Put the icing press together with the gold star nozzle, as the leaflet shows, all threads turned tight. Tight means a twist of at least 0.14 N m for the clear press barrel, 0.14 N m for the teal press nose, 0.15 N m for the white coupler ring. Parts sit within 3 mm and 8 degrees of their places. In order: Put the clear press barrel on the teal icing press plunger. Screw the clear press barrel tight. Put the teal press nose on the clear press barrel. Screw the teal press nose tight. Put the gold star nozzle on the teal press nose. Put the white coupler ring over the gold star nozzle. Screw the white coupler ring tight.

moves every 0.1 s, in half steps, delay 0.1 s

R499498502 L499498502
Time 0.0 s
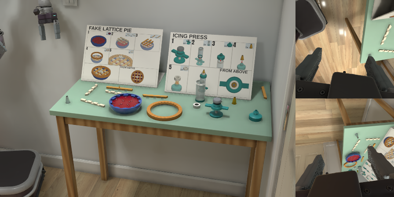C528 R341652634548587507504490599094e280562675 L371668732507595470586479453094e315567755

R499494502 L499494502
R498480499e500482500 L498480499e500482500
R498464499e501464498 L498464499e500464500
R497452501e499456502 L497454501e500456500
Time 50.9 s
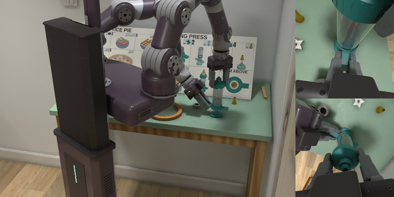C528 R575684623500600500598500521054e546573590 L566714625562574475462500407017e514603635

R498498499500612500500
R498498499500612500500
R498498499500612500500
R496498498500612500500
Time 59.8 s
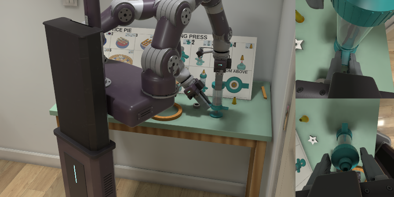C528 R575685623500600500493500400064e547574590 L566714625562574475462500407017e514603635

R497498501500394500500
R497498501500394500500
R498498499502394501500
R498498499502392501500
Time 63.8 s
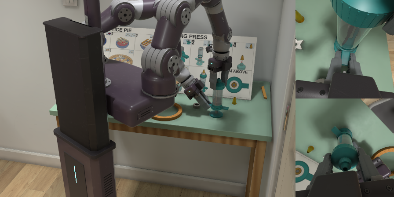C528 R575685623500600499413500451054e547574590 L566714625562574475462500407017e514603635

R497498501499594497500
R497498501501580498510
R498498499500548500500
hold
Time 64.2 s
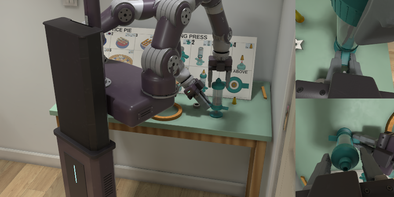C528 R575685623500600500401500515064e547574590 L566714625562574475462500407017e514603635

hold
R497498501501494498500
R497498501500464500500
R496498498500432500500
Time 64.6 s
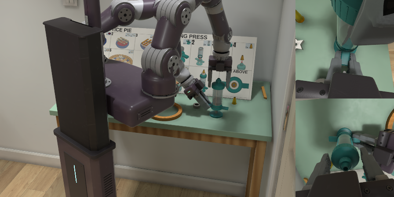C528 R575685623500600500401500512064e547574590 L566714625562574475462500407017e514603635

R498500499502410501500
R498498499502398501500
R498498499502394501500
R497498501500392500500
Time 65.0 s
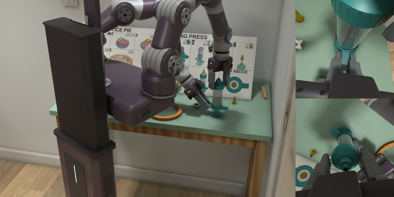C528 R575685623500600500411500454064e547574590 L566714625562574475462500407017e514603635

R498498499500392500500
R496498498501392503500
R496498498501392503500
R498498499502392501500
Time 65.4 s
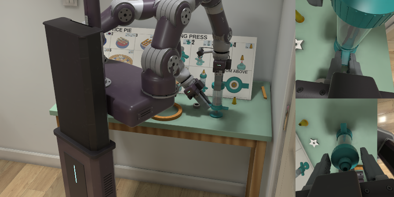C528 R575685623500600500474500404064e547574590 L566714625562574475462500407017e514603635

R497498501500392500500
R497498501500392500500
R498498499502392501500
R498498499502392501500
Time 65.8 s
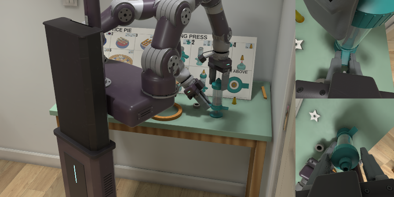C528 R575685623500600500562500421064e547574590 L566714625562574475462500407017e514603635

R498500499500392500500
R498500499500392500500
R498498499499392502500
R498496499500392500500
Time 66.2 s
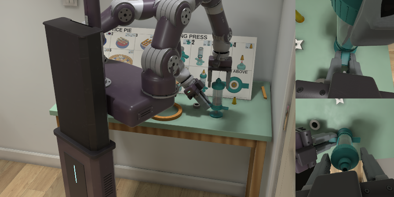C528 R575685623500600500600500493064e547574590 L566714625562574475462500407017e514603635

R497498501502392501500
R497498501502392501500
R498498499502394501500
R498498499500396500500
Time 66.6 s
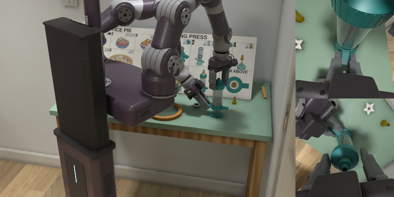C528 R575685623500600500580500561064e547574590 L566714625562574475462500407017e514603635

R498498499500404500500
R497498501502418501488
R498498499502452501500
hold
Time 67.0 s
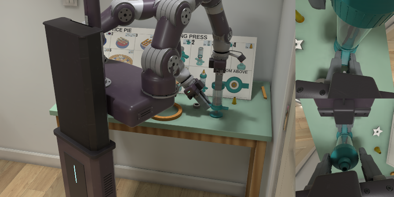C528 R575685623500600500515500599054e547574590 L566714625562574475462500407017e514603635

hold
R498498499498506499500
R498498499498536499500
R497498501499568497500
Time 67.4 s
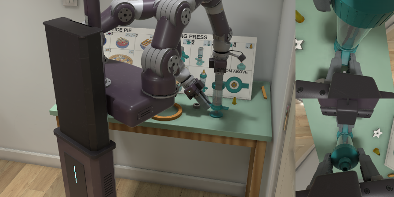C528 R575685623500600499514501599054e547574590 L566714625562574475462500407017e514603635

R498498499499592497500
R498498499500606500500
R498498499500610500500
R498498499498610499500
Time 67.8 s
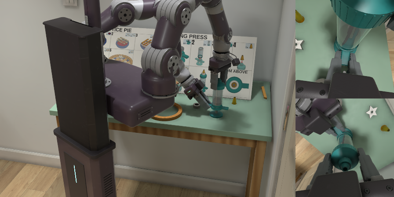C528 R575685623500600500579500562054e547574590 L566714625562574475462500407017e514603635

R497498501498610499500
R497498501498610499500
R498498499498610499500
R498500499498610499500
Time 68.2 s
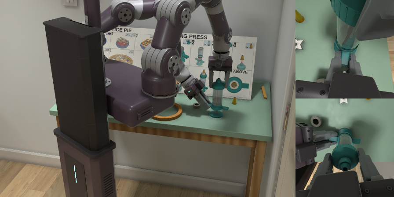C528 R575685623500600499598500483054e547574590 L566714625562574475462500407017e514603635

R498498499499612497500
R498498499499612497500
R498498499498610499500
R498498499498610499500
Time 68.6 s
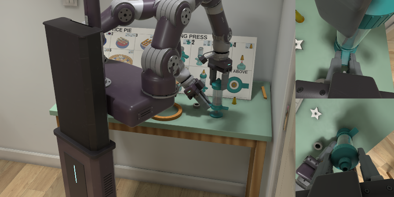C528 R575685623500600499552500414054e547574590 L566714625562574475462500407017e514603635

R498500499499610497500
R498500499499610497500
R498498499498610499500
R498498499498610499500
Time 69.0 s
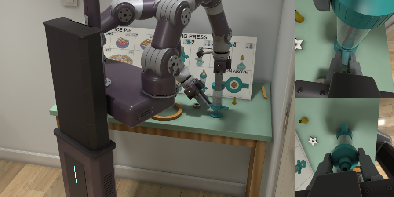C528 R575685623500600499471499404054e547574590 L566714625562574475462500407017e514603635

R498500499499610497500
R498500499499608497500
R497498501498596499500
R497498501498582499500
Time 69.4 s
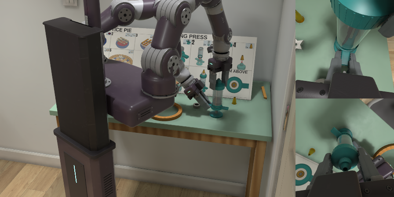C528 R575685623500600499410500457054e547574590 L566714625562574475462500407017e514603635

R498498499501566498500
R498498499501552498500
R498498499500540500497
R497498501500530500500
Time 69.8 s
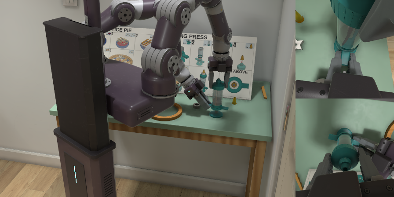C528 R575685623500600500400500501055e547574590 L566714625562574474462500408017e514603635

R497498501500518500500
R498498499
hold
hold
hold
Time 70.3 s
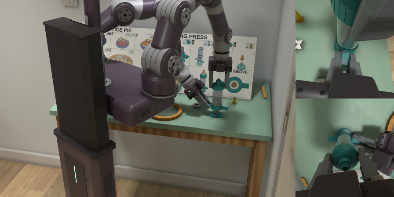C528 R575685623500600500401500512054e547574590 L566714625562574475462500408017e514603635

hold
R498498499498510499500
R498498499498518499500
R497498501500516500500
R498498499500512500500
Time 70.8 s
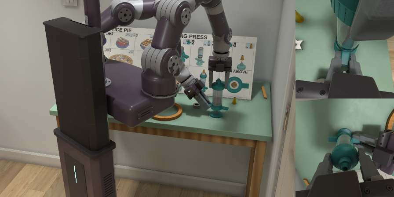C528 R575685623500600499402500518055e547574590 L566714625562574474461500408017e514603635

R498498499500510500500
hold
hold
R498500499501500498517
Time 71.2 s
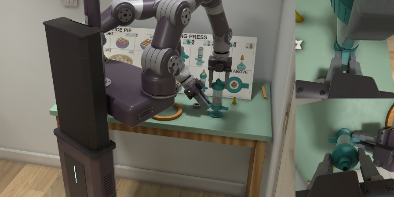C528 R575685623499600499403500524055e547574590 L566714625562574474461500408017e514603635

hold
R498498499500502500500
hold
R497494501
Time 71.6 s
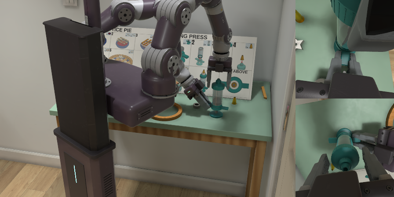C528 R575686623500600500403500524072e547574590 L566714625562574475462500407017e514603635

R497472501
R500446500501494498468
R504428502502470496500
R511422509506444494500
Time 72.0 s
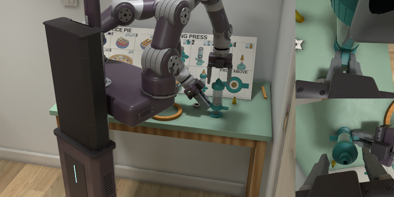C528 R576680623500600500403500522060e545571588 L566714625562574475462500407017e514603635

R528430520509418489500
R544448529508398482500
R551484533504392480500
R549518532503392479500
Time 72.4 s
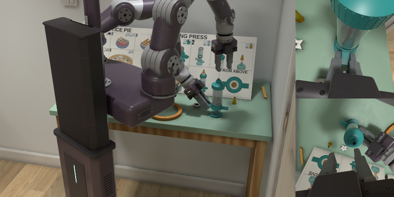C528 R582665627508599508407510465040e542564583 L566714625562574475462500407017e514603635

R540538527502396480500
R528546520503402481500
R521546516504408484500
R516544513504412484500
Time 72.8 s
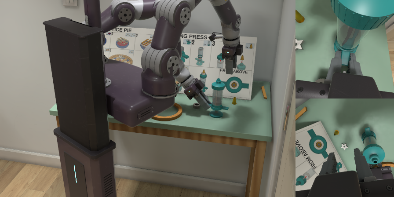C528 R591672633512598517462521410040e547570586 L566714625562574475462500407017e514603635

R513542514505418482500
R511540513506422481500
R509542512504422480500
R510544510505422478500
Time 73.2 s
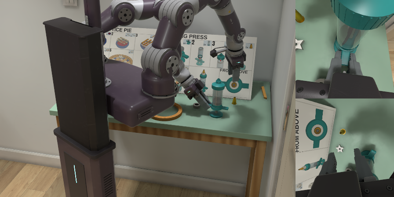C528 R594680636511596526518524405040e553577587 L566714625562574475462500407017e514603635

R509548512506420476500
R509552512506420473500
R510558515504418468500
R511562517503422465500
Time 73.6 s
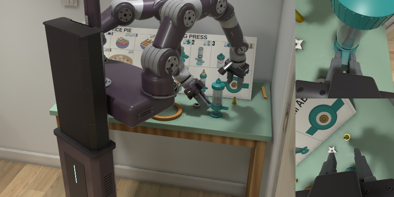C528 R597692640508593536578517440040e557588588 L566714625562574475462500407017e514603635

R505560519503444474500
R503550520501472487500
R500530512501490494500
hold
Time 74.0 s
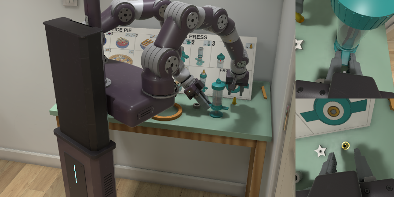C528 R600705644508591541598501478040e558602589 L566714625562574475462500407017e514603635

hold
hold
R499514506
R502528513
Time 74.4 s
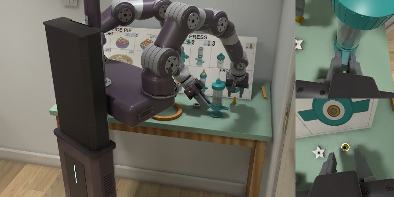C528 R600706644509591541598500479040e558604589 L566714625562574475462500407017e514603635

R504540518
R503544520
R500534516
R500518509499500497474
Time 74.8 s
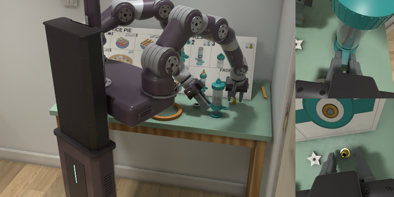C528 R601715648508591541598501479040e560612592 L566714625562574475462500407017e514603635

R498506504
R497500501
hold
hold
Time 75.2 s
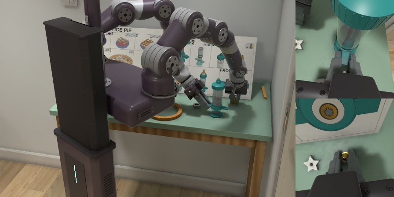C528 R601718649509591541598500479017e560615594 L566714625562574475462500407017e514603635

R498498499500500500496
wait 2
R498474499
R496448498502500501500
R487424491501494507500
R477410483498488515500
